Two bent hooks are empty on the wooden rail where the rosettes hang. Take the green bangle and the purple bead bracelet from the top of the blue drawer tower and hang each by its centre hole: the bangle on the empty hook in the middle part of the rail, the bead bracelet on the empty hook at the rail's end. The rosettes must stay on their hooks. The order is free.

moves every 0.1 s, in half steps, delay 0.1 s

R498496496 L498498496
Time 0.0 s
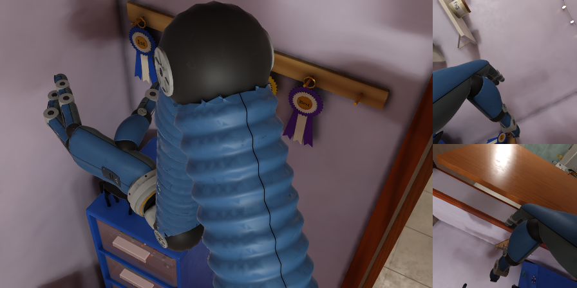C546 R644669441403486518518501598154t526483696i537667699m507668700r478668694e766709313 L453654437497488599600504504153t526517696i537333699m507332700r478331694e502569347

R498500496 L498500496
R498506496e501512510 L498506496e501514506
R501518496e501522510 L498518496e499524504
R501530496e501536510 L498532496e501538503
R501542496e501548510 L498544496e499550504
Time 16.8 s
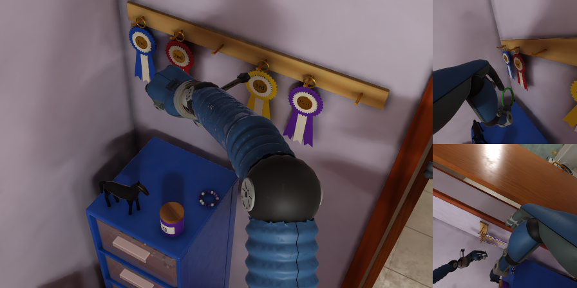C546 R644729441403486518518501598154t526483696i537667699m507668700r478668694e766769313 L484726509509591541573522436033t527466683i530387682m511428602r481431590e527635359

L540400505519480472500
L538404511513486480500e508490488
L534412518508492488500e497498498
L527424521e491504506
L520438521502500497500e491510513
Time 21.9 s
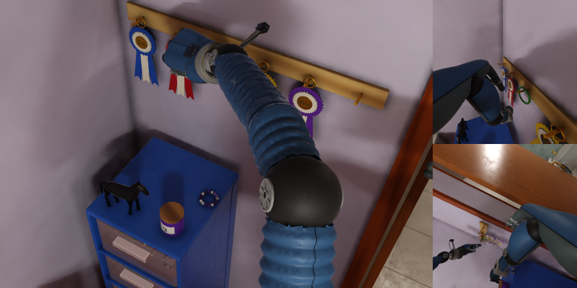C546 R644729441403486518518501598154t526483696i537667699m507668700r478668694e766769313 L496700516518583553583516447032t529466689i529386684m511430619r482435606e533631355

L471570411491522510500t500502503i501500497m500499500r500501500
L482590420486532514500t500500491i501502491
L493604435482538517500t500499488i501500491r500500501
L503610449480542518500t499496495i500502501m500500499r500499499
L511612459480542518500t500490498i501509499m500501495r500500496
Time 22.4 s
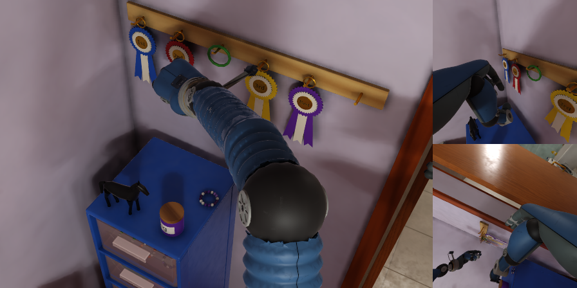C546 R644729441403486518518501598154t526483696i537667699m507668700r478668694e766769313 L492716500518588544570520432029t529463679i530386681m511430619r482436606e525625347

L516614465480544518500t500500501i500501499m500500501r500500501
L520614470480544518500t500499501i500502498m500500499r500500499
L521616473482544519500t500506499i499495499m500500503r500500502
L522616478483544518500
L521618480483542518500r500500502e404566542
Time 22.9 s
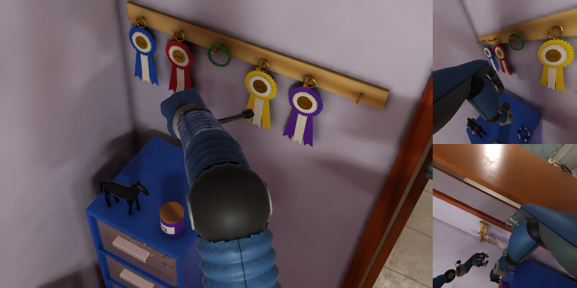C546 R644729441403487518518501598154t526483696i537667699m507668700r478668694e766769313 L496740493516595527544518412026t529461679i530389680m511430618r482435605e508629349

L521618483483542518500i500499500e405576544
L519618486483542518500e410582548
L518618488485542519500e416590549
L517620490486542517500e422598551
L516622491487538515500e434602555
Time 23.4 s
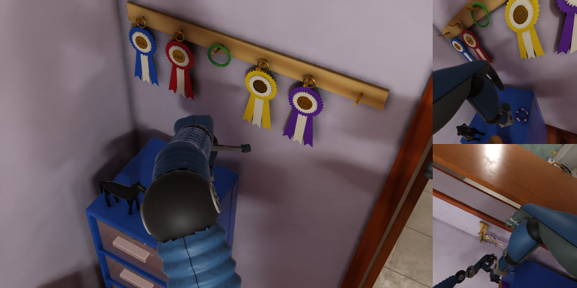C546 R644729441403487518518501598154t526483696i537667699m507668700r478668694e766769312 L500764490507599511514510401029t529463678i530387680m511430619r482435607e491641356

L514622493488534514500
L512616496492524509500
L509606497497516505500
L507592497499508502500
L507578497
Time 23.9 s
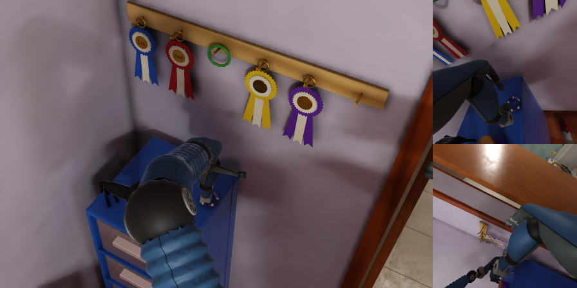C546 R644729441403487518518501598154t526483696i537667699m507668700r478668694e766769312 L502788489500600502493502400029t529463678i530387680m511430619r482435607e483658366

L503560499
L501546498
L500528500
hold
hold
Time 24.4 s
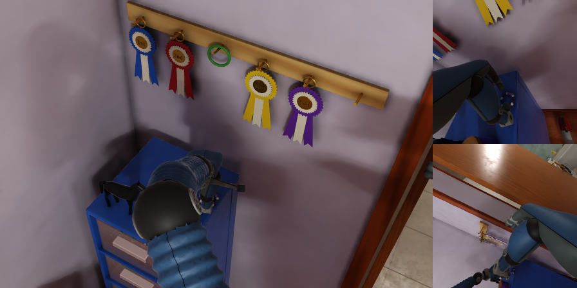C546 R644729441403487518518501598154t526483696i537667699m507668700r478668694e766769312 L503800489501600502492502400029t529463678i530387680m511430619r482435607e485664371

hold
hold
hold
hold
L498500499
L500500500
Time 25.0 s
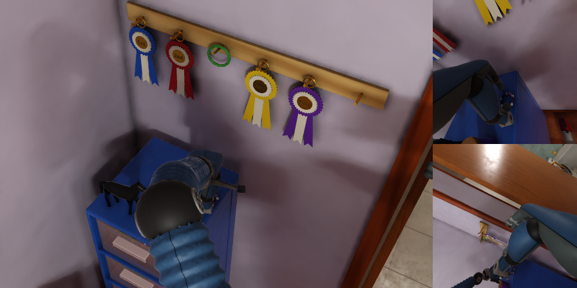C546 R644729441403486518518501598154t526483696i537667699m507668700r478668694e766769312 L503800490500600502493502400029t529463678i530387680m511430619r482435607e485664371

hold
hold
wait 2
L498500496
L498504496
L498508496
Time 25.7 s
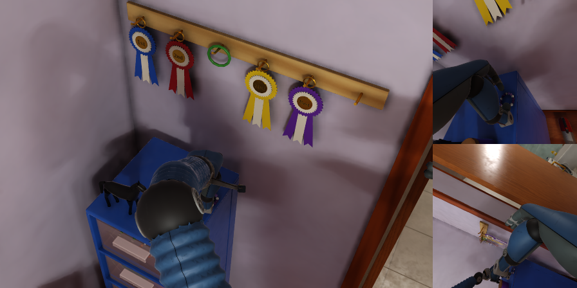C546 R644729441403486518518501598154t526483696i537667699m507668700r478668694e766769312 L503800490500600502493502400029t529463678i530387680m511430619r482435607e486665372

L498510496
L498512496
L498512496
L498512496
L499510497
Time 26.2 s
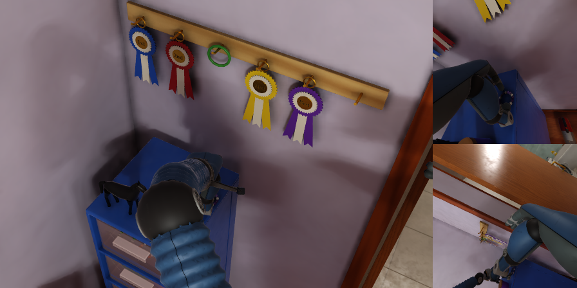C546 R644729441403486518518501598154t526483696i537667699m507668700r478668694e766769312 L503803490500600502493502400029t529463678i530387680m511430619r482435607e486666373

L499510497
L499510497502498501500
L499510497
L499510497
L499510497
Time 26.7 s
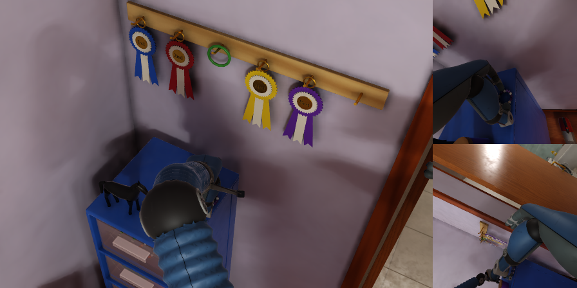C546 R644729441403486518518501598154t526483696i537667699m507668700r478668694e766769312 L503806490500600502493502400029t529463678i530387680m511430619r482435607e488667374

L498514496t500499500
L498496496
hold
hold
hold
